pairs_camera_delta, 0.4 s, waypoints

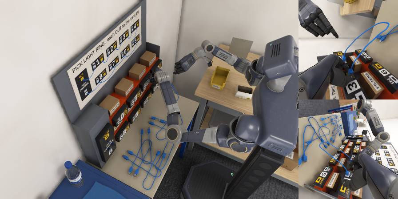R 174 -188 1464, -64 21 74, -46 67 -59, 21, tips 15 22 124, 15 73 126, 6 43 74, -10 40 66, -21 39 59. L 19 -121 1441, -61 20 77, -57 56 -60, 1, tips 20 -37 124, 16 -61 125, 7 -45 63, -10 -43 56, -22 -42 51. Base. Camera 1280, 1 -65 -76

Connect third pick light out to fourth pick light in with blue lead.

R: position x=-2 y=+0 z=+1 rotation rx=+0.0 ry=+0.1 rz=-0.1 grip=+1 thumb thumb_x=+1 thumb_y=-1 thumb_z=+0 index index_x=+0 index_y=+0 index_z=+0 middle middle_x=+0 middle_y=+0 middle_z=+0 ring ring_x=+0 ring_y=+0 ring_z=+0 little little_x=+0 little_y=+1 little_z=-1 | L: position x=+4 y=+3 z=+1 rotation rx=+4.2 ry=-1.7 rz=-5.0 grip=-1 thumb thumb_x=+0 thumb_y=-32 thumb_z=-16 index index_x=+7 index_y=+34 index_z=-18 middle middle_x=+0 middle_y=+0 middle_z=+0 ring ring_x=+0 ring_y=+0 ring_z=+0 little little_x=+0 little_y=+0 little_z=+0 | base forward=+0 left=+0 turn_left=+0.0
